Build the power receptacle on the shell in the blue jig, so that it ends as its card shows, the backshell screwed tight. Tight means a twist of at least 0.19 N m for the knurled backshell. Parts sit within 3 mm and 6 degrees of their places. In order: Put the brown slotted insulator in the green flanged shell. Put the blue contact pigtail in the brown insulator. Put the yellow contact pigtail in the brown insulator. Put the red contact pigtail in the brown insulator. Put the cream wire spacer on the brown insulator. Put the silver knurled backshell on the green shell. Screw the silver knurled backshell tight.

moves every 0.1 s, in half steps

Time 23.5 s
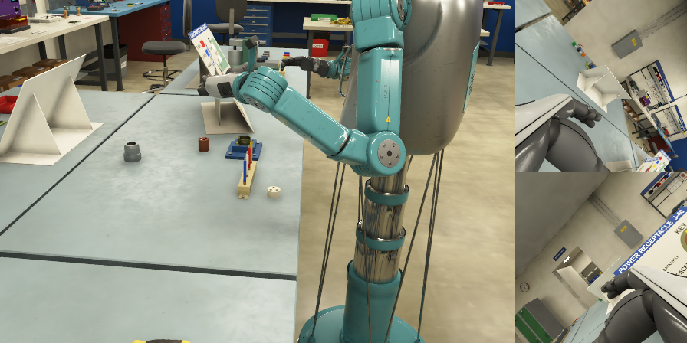C525 R540592671454497411412487546096t515488623i521606624m504606625e647571690 L488567532509495600592462490096t515512623i521394624m504394625e568599490

hold
B499501505
B497505518
B494511534
B492515549
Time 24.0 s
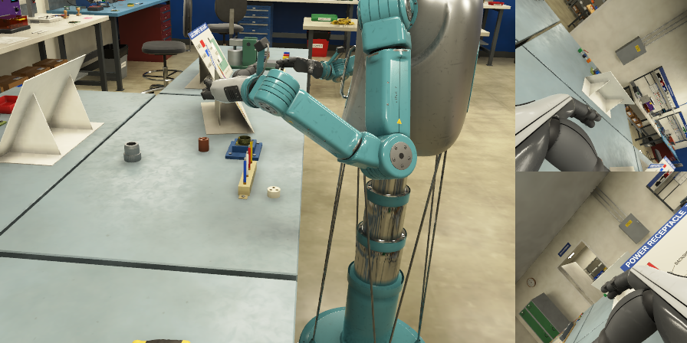C525 R534592664460497408409487540096t515488623i521606624m504606625e641571690 L491567521501495600592462497096t515512623i521394624m504394625e573599486

B490518560
B489519566
B488520567
B489518562
B491516553
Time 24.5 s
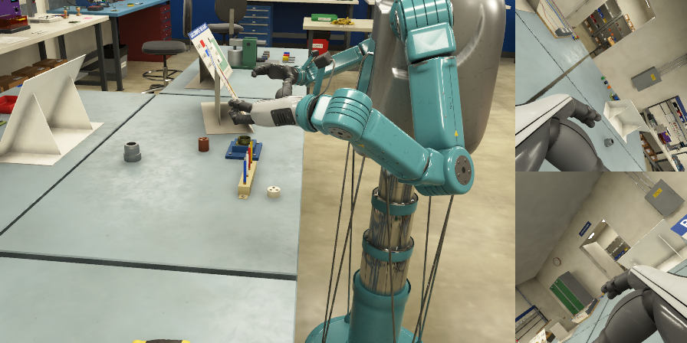C525 R516592632484497401402487517096t515488623i521606624m504606625e614571684 L509567483477495597591462519096t515512623i521394624m504394625e596599470

B493512541
B496507525
hold
hold
hold
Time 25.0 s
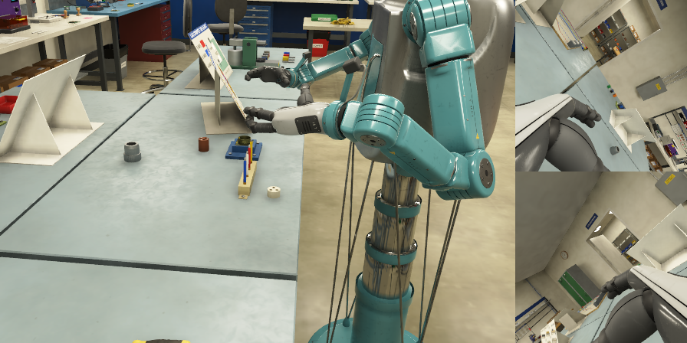C525 R512592625490497401401487511096t515488623i521606624m504606625e605571681 L515567476472495596589462525096t515512623i521394624m504394625e605599466

hold
hold
E496498
E477486
E446467
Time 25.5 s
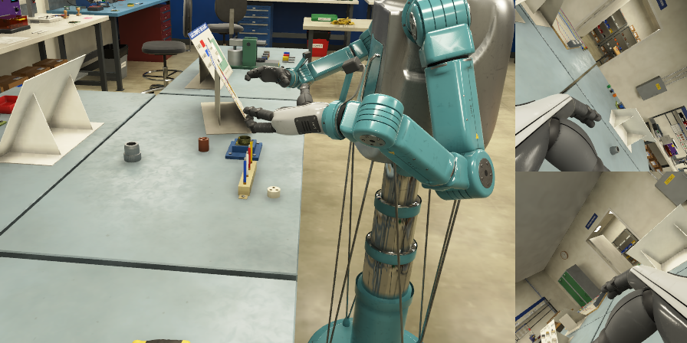C525 R513592625490497401401487511096t515488623i521606624m504606625e605571681 L515567475472495596589462525096t515512623i521394624m504394625e605599466

E414448
E393436
E390434
E408445
E440464
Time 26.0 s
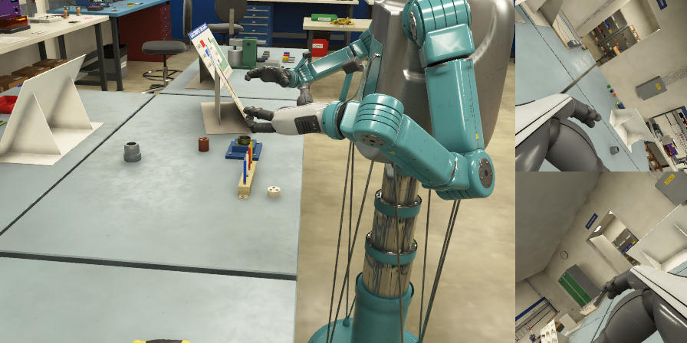C525 R513592625490497401401487511096t515488623i521606624m504606625e605571681 L515567475472495596589462525096t515512623i521394624m504394625e605599466

hold
hold
hold
hold
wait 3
R494500501501502502500
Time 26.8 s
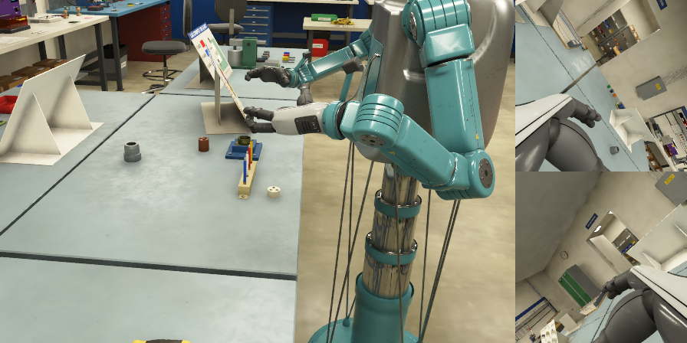C525 R512592624490497401401487511096t515488623i521606624m504606625e605571681 L515567475472495596589462525096t515512623i521394624m504394625e605599466

R482502504504508503500
R462504509510516506500e486504498
R441506515517524507500e477506498
R421510520524532508500e468510493
R406514526530536508500e460512490
